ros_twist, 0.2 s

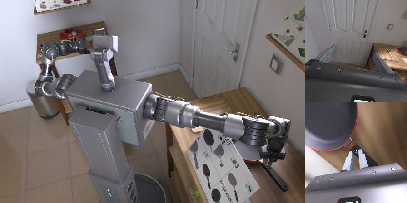R 187 -756 930, 0 0 -100, 26 -97 0, 16. L 495 348 1241, 67 -72 -15, -74 -67 -12, 110. Base. Camera -673 -568 2162, 63 31 -71, 37 -92 -7

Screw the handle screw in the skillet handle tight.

right_twist: {linear: {x: -0.002, y: 0.002, z: 0.005}, angular: {x: 0.04, y: 0.01, z: 1.92}}
right_gripper: {position: 0.016}
left_twist: {linear: {x: 0.000, y: 0.000, z: 0.000}, angular: {x: 0.00, y: 0.00, z: 0.00}}
left_gripper: {position: 0.110}
cmd_vel: {linear: {x: 0.000, y: 0.000}, angular: {z: 0.00}}
